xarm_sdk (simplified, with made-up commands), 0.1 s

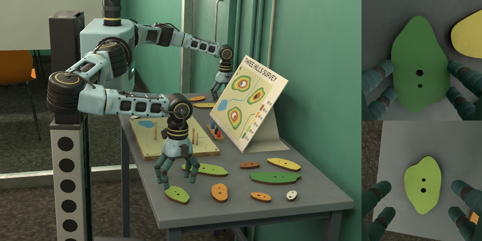R 284 -445 878, 0 1 -100, 88 47 0, 69, tips 19 -43 131, 19 42 132, -19 42 132, -19 -42 132. L 512 482 840, 0 0 -100, -97 -23 0, 58, tips 19 36 130, 19 -38 131, -19 -38 131, -19 38 131. Base. Camera 262 -1730 1521, 2 94 -34, 100 -1 3
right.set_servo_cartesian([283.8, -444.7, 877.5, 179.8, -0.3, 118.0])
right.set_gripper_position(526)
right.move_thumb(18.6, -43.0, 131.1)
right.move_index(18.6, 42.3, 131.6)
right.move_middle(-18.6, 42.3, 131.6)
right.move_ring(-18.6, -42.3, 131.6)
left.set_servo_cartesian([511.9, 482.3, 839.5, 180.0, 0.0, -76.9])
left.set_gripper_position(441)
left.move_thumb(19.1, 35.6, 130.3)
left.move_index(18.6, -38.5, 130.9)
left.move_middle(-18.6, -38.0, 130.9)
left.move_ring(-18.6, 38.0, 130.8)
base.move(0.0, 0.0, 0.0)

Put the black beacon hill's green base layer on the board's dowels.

right.set_servo_cartesian([283.5, -444.9, 877.6, 179.8, -0.3, 118.0])
right.set_gripper_position(530)
right.move_thumb(18.6, -43.4, 131.2)
right.move_index(18.6, 42.6, 131.6)
right.move_middle(-18.6, 42.6, 131.6)
right.move_ring(-18.6, -42.6, 131.6)
left.set_servo_cartesian([505.5, 475.2, 888.7, 179.9, 0.0, -79.4])
left.set_gripper_position(329)
left.move_thumb(18.6, 7.0, 122.0)
left.move_index(18.6, 6.8, 114.2)
left.move_middle(-18.6, 6.9, 114.9)
left.move_ring(-18.6, -5.4, 115.9)
base.move(0.0, 0.1, 0.0)
